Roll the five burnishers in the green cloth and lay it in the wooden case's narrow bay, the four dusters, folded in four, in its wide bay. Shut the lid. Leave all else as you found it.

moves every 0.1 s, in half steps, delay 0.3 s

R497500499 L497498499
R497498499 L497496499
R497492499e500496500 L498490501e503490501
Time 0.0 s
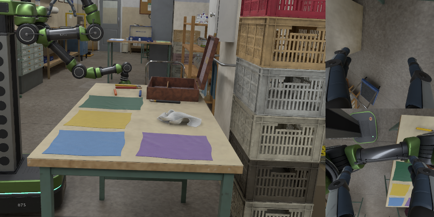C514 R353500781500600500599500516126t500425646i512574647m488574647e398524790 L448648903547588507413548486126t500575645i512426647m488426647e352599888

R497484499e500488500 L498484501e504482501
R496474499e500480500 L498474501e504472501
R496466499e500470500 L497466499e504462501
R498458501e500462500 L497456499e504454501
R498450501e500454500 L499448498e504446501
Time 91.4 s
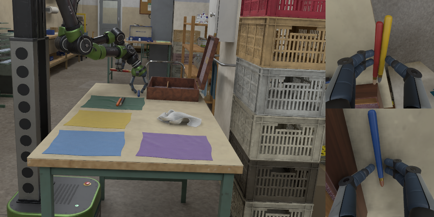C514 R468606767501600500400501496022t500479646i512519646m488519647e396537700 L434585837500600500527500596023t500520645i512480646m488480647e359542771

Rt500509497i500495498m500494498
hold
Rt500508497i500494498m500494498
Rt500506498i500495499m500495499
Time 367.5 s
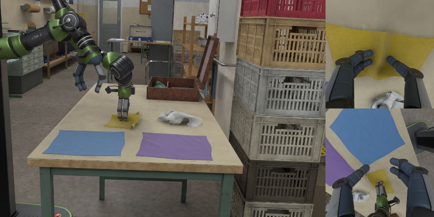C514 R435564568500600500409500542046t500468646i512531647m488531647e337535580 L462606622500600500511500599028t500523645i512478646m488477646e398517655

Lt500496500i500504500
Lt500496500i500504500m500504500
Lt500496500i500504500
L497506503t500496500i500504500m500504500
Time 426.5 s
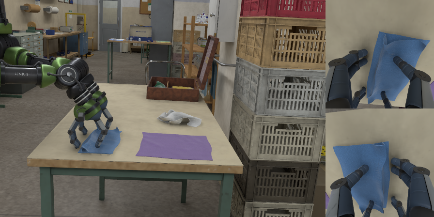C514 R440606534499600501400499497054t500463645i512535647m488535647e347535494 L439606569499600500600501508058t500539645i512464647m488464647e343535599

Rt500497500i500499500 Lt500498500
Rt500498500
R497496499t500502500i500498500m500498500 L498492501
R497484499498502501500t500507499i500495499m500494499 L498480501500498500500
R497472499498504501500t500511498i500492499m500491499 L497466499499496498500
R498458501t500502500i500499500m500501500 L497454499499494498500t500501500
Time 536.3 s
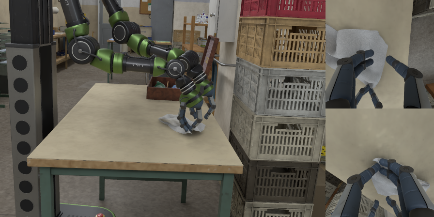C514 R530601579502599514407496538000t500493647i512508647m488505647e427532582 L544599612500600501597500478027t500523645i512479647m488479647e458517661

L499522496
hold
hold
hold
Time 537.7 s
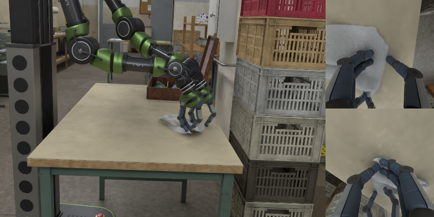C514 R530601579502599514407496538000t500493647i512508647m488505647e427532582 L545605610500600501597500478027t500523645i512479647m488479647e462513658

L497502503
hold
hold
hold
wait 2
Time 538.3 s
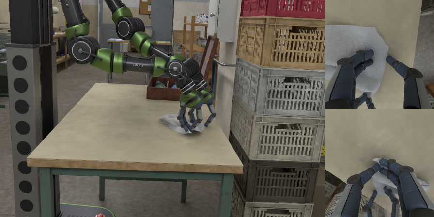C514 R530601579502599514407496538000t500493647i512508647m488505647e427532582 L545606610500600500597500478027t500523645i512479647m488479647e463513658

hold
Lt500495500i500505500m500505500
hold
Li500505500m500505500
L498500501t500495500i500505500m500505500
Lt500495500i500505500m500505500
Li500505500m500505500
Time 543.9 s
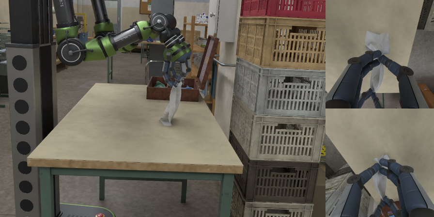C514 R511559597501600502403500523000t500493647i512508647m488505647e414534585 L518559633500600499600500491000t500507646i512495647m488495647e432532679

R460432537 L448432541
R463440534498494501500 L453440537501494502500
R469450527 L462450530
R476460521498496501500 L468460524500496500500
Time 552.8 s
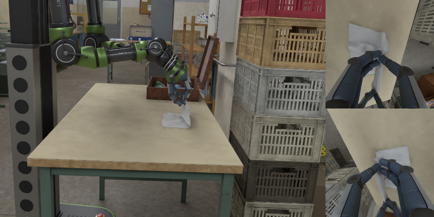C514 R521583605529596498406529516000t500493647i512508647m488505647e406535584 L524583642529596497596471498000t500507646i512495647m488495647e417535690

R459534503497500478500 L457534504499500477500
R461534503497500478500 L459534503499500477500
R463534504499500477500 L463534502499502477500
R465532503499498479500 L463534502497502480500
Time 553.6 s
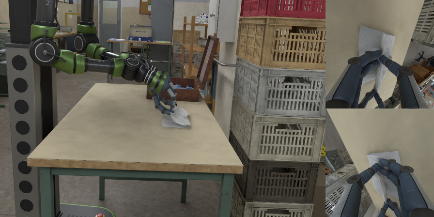C514 R509593606551586496415551515000t500493647i512508647m488505647e389534577 L512594643551586495586449499000t500507646i512495647m488495647e404534700

R480528503500500481500 L480528503498500482500
R484526503500500481500 L484528501498500482500
R488524502500500483500 L487524500499500484500
R490518501499500485500 L489520499499500485500
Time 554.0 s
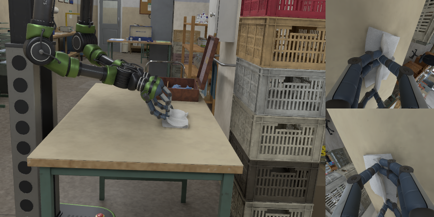C514 R506598607559580494421559514000t500494647i512508647m488505647e387534575 L508598644559580494580440500000t500507645i512495647m488495647e402534703

R494512502
hold
hold
R498500501 L498500501
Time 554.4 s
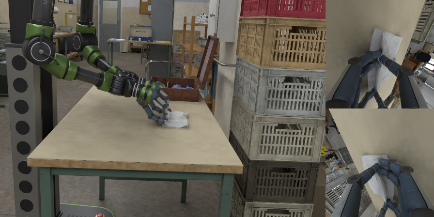C514 R504602607566575494426566514000t500494647i512508647m488505647e387534574 L506602644566575494575434500000t500507645i512495647m488495647e402534703

hold
hold
R497502499499500511500 L498502501502500512500
R496504499501500523500 L498504501502500525500
R496504499502500535500 L498506501502500535500
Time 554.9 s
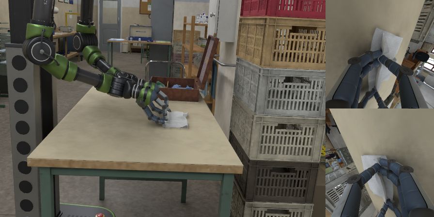C514 R504602607566575494426566514000t500494647i512508647m488505647e387534574 L506602644566575494575434500000t500507645i512495647m488495647e402534703

R496504499503500541500i500487494 L496506501503500541500
R494502502503498541500t500512494i500490496m500493496 L496502499503500541500t500490495i500507496m500508496
R494500502502498537500t500504497i500496498m500498498 L494500500502500537500t500497498i500501498m500502498
R492500503503498535500t500492498i500505499m500508499 L494498500502500535500t500508500i500492500m500492500
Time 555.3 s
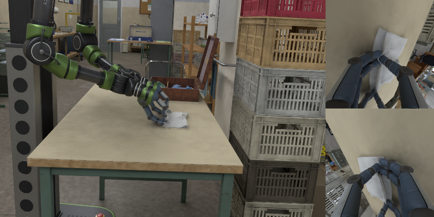C514 R503603607553584495417554515000t500494647i512508647m488505647e388534575 L506604644553584495584447499000t500507645i512495647m488495647e403534702

R490500501503500533500t500497499i500500499m500503500 L492498501502500531500t500504500i500496500m500496500
R490500501503500528500t500488499i500510500m500512500 L489498499502502529500t500513500i500488500m500488500
R491498503502500525500t500492500i500508500m500508500 L489498499502502525500t500508500i500492500m500492500
R491498503501500516500 L491498499501502516500
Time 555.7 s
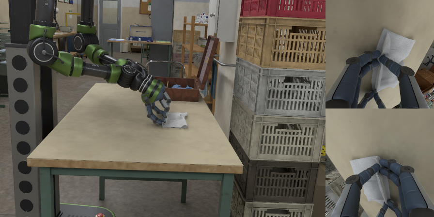C514 R502604607536593497408536516002t500490645i512509646m488509646e390534578 L505604644535593497593465499003t500511645i512491646m488491647e404535699

Ri500503500
hold
L496500501501500502500
hold
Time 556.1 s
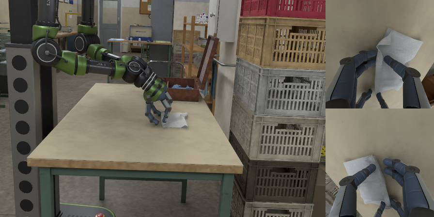C514 R501604607525597498405525516018t500482645i512517646m488517646e392535579 L503604644525597497597475498018t500518645i512483646m488483647e406535698

L498500501
hold
R497496499501500502500t500499500i500501500m500501500 L497494499t500501500i500499500m500499500
R497488499499500504500 L494486500499498503500
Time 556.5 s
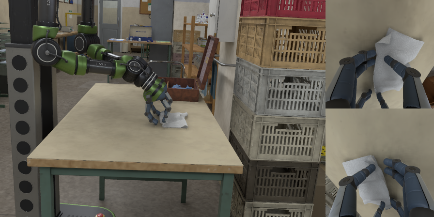C514 R501604607525597498404525516018t500482645i512517646m488517646e392535579 L503604644524597498597476498019t500519645i512483646m488483647e406535698

R497478499500500506500t500498500i500502500m500502500 L491478499499496504500i500498500m500498500
R497470499501502508500 L489470499499492509500t500501500
R495464498502502512500t500498500i500502500m500502500 L490464497499492511500t500502500i500498500m500498500
R494462496502502512500 L493460498498490513500
R494460494502502512500i500502500m500502500 L497460497498486513500t500502500i500498500m500498500
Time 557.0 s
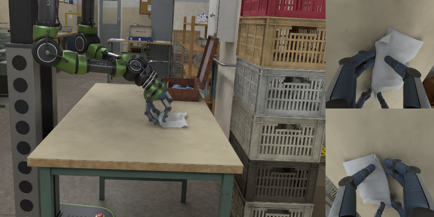C514 R501602607523597498404523516021t500480645i512518646m488518646e393535579 L502602644523597498597477499021t500519645i512482647m488482647e406535698

R492458490502506512500t500499500 L499460498499480511500
R492456482502508512500t500499500 L505456496499474509500t500502500i500498500m500498500
R490452472502510512500 L509454495499468509500
R489450462500510513500t500499500i500501500m500501500 L515452495498464511500t500502500i500498500m500498500
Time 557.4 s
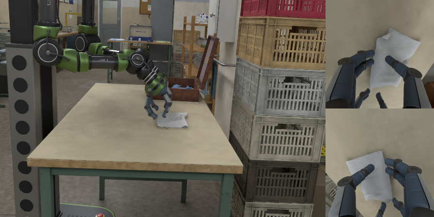C514 R500596606516599499403516518024t500479645i512520646m488520646e394535580 L502596644516599498599484506025t500521645i512480647m488480647e408535696

R489450455500510513500 L521452493498460511500
R489450449500510513500t500498500i500502500m500501500 L523456492498456511500t500502500i500498500m500498500
R490450446502510512500 L525458492498454513500
R490452446502510512500m500501500 L526464489498452513500t500502500i500498500m500498500
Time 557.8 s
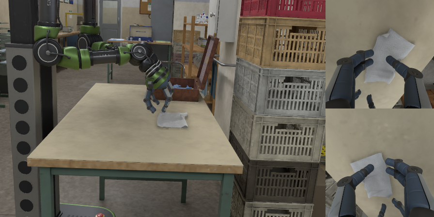C514 R498589602509600499403509523026t500478645i512521646m488521646e394535580 L503589643511599499597490523028t500523645i512478647m488478647e413535692

R489454451501510510500m500501500 L526470489498454513500i500498500
R490456453501510508500t500499500i500501500m500502500 L523478488499454511500t500502500i500498500m500498500
R489458455499510504500m500501500 L523484488500454506500
R489458455499510503500m500501500 L522490484499454503500t500502500i500498500m500498500
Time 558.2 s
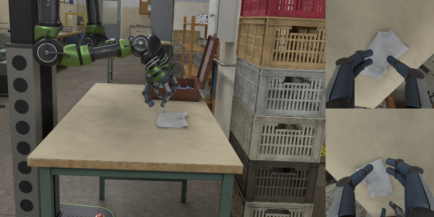C514 R497581593503600500404503529029t500476645i512523646m488522646e394535581 L507583642504600500588497547032t500525645i512476647m488476647e423534685

R487458456501510502500 L523492481500452500500
R487460456500512500500t500499500i500501500m500501500 L524494477500452500500i500498500m500498500
R486462458500512500500 L524494477500452500500t500501500
R488464460498510501500i500501500m500501500 L524494477500454500500t500502500i500498500m500498500
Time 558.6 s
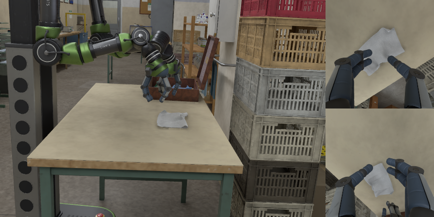C514 R495574586500600500406500534031t500475645i512523646m488523646e394535582 L511581639500600500573500568036t500527645i512474647m488474647e431532679

R488468464498508501500 L522494478500456500500i500499500
R489472468498508501500t500499500i500501500m500501500 L519496481500462500500i500498500
R491476474 L516496484500468500500t500501500i500499500m500499500
R494484481500504500500 L511498488500476500500
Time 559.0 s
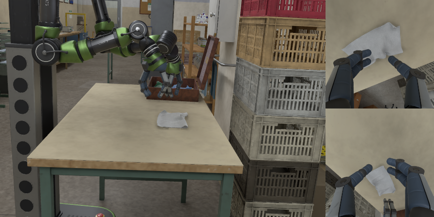C514 R493568579500600500408500539032t500475645i512524646m488524646e394535582 L515580635500600500553500585039t500529645i512472647m488472647e438529672

R495490491
L501498497
hold
R498498501
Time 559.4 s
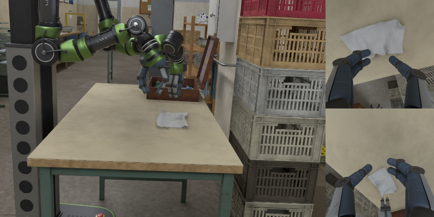C514 R492565574500600500409500542034t500474645i512525647m488525646e394535583 L518579632500600500537500593042t500530645i512471647m488471647e443527669

hold
L498500501
L497510499500496500500
L497522497500490500500
L496536495500484500500
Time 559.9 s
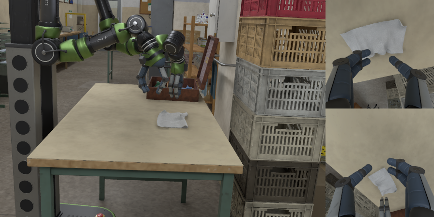C514 R492565574500600500409500543034t500474645i512525647m488525646e394535583 L518579632500600500536500593042t500530645i512471647m488471647e443527669

L496546493500480500500
L493552492500478500500
L493556492500478500500
L494554494500480500500
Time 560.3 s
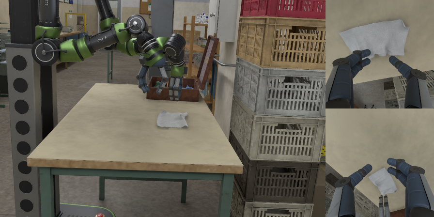C514 R492565574500600500409500543034t500474645i512525647m488525646e394535583 L518584631500600500529500596042t500530645i512471647m488471647e445526667

L496552495499482498500
L497548497499484498500
L495546498500486500500
L495544498500488500500
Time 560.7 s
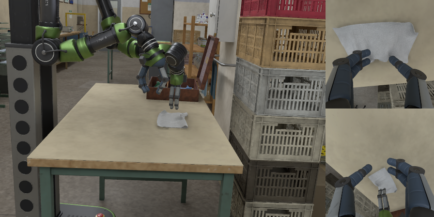C514 R492565574500600500409500543034t500474645i512525647m488525646e394535583 L517593630500600500518500598042t500530645i512471647m488471647e447524665

L497542499500490500500
L496536501500492500500
L498528501
L498518501500496500500
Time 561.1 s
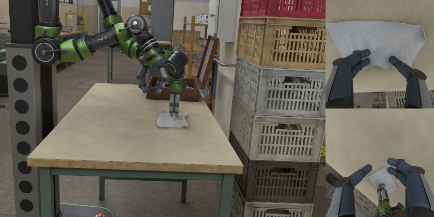C514 R492565574500600500409500543034t500474645i512525647m488525646e394535583 L517601629500600500511500599042t500530645i512471647m488471647e449522663

hold
L498502501
hold
hold
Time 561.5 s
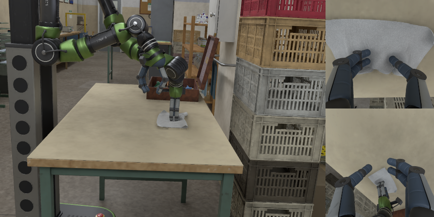C514 R492565574500600500409500543034t500474645i512525647m488525646e394535583 L517605629500600501508499600042t500530645i512471647m488471647e451521662

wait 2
L499502503
L499504503
L499506503
L498506501
hold
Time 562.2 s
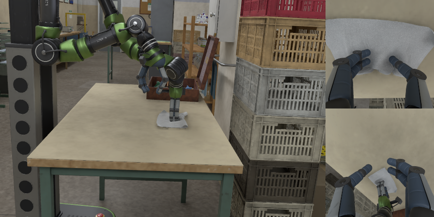C514 R492565574500600500409500543034t500474645i512525647m488525646e394535583 L517605629500600501508499600042t500530645i512471647m488471647e451521662

hold
Li500499500m500499500
L497504503500500500500
hold
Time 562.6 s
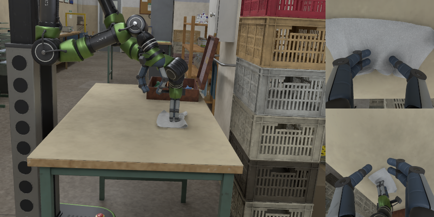C514 R492565574500600500409500543034t500474645i512525647m488525646e394535583 L517606629500600500508500600041t500530645i512472646m488472646e452521662

hold
Li500498501
hold
Lm500498501
Lt500496500i500503501m500503501
Lt500495500i500504500m500504500
Li500505500m500505500
Lt500495500i500505500m500505500
Lt500495500i500505500m500505500
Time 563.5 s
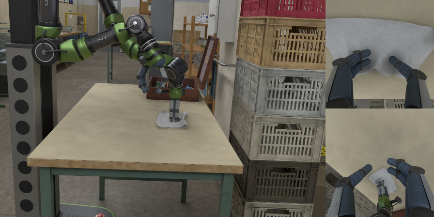C514 R492565574500600500409500543034t500474645i512525647m488525646e394535583 L517606629500600500508500600039t500528645i512472647m488472647e451521662

Lt500495500i500505500
Lt500495500i500505500m500505500
Lt500495500
L497504503t500495500i500504500m500504500
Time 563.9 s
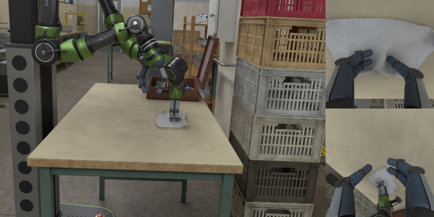C514 R492565574500600500409500543034t500474645i512525647m488525646e394535583 L517606629500600500508500600029t500523645i512477646m488477646e451521662

Lt500495500i500504500m500504500
Lt500495500i500504500m500504500
Lt500495500i500504500m500504500
Lt500495500i500504501m500504501
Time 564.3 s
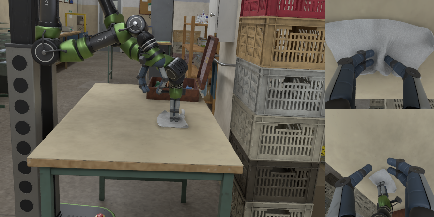C514 R492565574500600500409500543034t500474645i512525647m488525646e394535583 L517606629500600500508500600020t500517646i512481646m488481646e451521662

Lt500495500i500504501m500504501
Lt500495500i500504501m500504501
Lt500495500i500505500m500505500
Lt500494500i500506500m500506500
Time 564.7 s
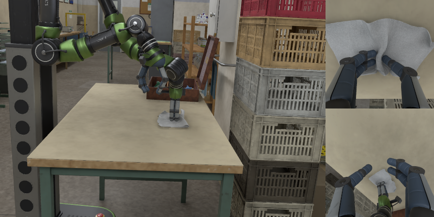C514 R492565574500600500409500543034t500474645i512525647m488525646e394535583 L517606629500600500508500600010t500512646i512485646m488485646e452521662

Lt500494500i500506500m500506500
L498504505t500498499i500506499m500502499
Li500507499
Li500508499
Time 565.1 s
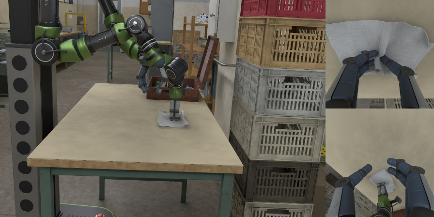C514 R492565574500600500409500543034t500474645i512525647m488525646e394535583 L517606629500600500508500600004t500508647i512488647m488487647e452521662

Lt500494498i500504499m500505499
Lt500490496i500505497m500507498
Lt500488495i500506496m500509497
Li500506497
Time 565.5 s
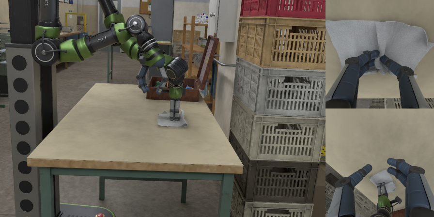C514 R492565574500600500409500543034t500474645i512525647m488525646e394535583 L517606629500600500508500600003t500509646i512492648m488487647e452521662

L497502503
hold
L497504503
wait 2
L497492503t500488495i500507497m500509497
L497486503t500485493i500510496m500512496
L498474505t500485493
L498464507500502500500m500513495
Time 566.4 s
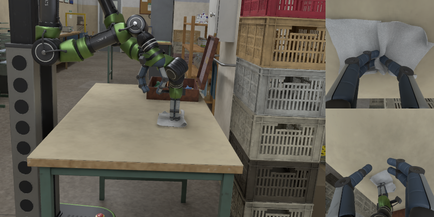C514 R492565574500600500409500543034t500474645i512525647m488525646e394535583 L517606629500600500508500600001t500508646i512491647m488488647e451521662

L497456510
L497452510500504500500
L497450510
L499452511500504500500
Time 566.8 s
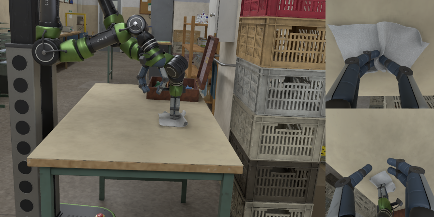C514 R492565574500600500409500543034t500474645i512525647m488525646e394535583 L517602630500600500509500600000t500505645i512491647m488489647e449523664

L499452511500504500500
L500456513500504500500
L499468509
hold
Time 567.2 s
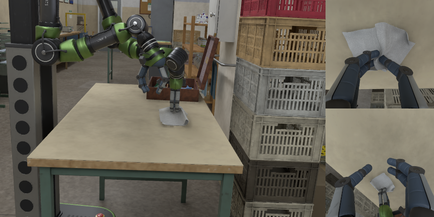C514 R492565574500600500409500543034t500474645i512525647m488525646e394535583 L517594631500600500510500599000t500505645i512491647m488489647e447524666

hold
hold
hold
L500486506500506500500
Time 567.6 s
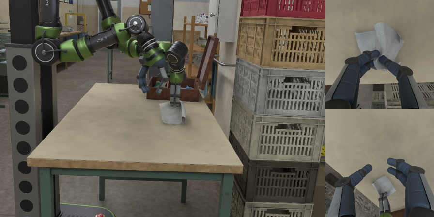C514 R492565574500600500409500543034t500474645i512525647m488525646e394535583 L517589632500600500512500599000t500505645i512491647m488489647e446525667

L500474513500510500500
L501458523500514500500
L504448530500516500500
L506446536500514500500
L506446542500510500500
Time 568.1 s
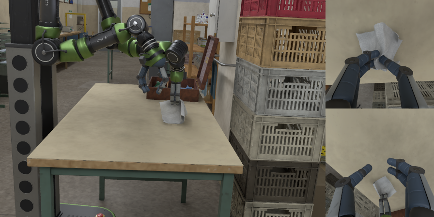C514 R492565574500600500409500543034t500474645i512525647m488525646e394535583 L517587633500600500515500599000t500505645i512491647m488489647e445526668

L507450546
L507452552500504500500
L509456563
L509458571
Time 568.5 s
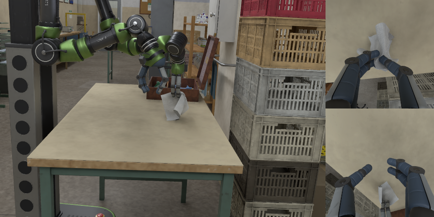C514 R492565574500600500409500543034t500474645i512525647m488525646e394535583 L519578639500600500522500597000t500505645i512491647m488489647e444527671

L510460579
L510464583
L508470586
L511476587
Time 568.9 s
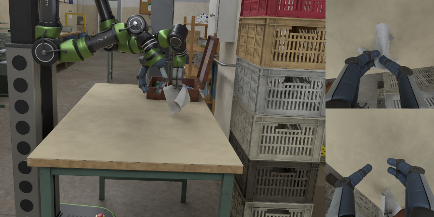C514 R492565574500600500409500543034t500474645i512525647m488525646e394535583 L521571648500600500524500597000t500505645i512491647m488489647e443528675

L512482591502498499500
L513488593
L513492599502494499500
L512492604500492500500
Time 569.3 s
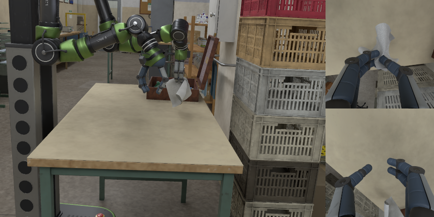C514 R492565574500600500409500543034t500474645i512525647m488525646e394535583 L523567662500600500524500597000t500505645i512491647m488489647e441530680

L514494609500490500500
L515494611500488500500
L514494609501486497500
L514494607501486497500
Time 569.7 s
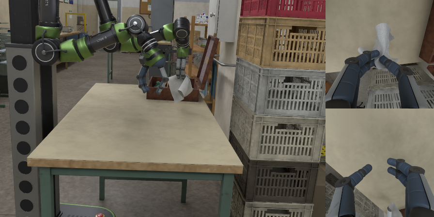C514 R492565574500600500409500543034t500474645i512525647m488525646e394535583 L525566678500600500520500598000t500505645i512491647m488489647e441530685

L513496599502486499500
L511496589502488499500
L511498575500488500500
L508498561500490500500
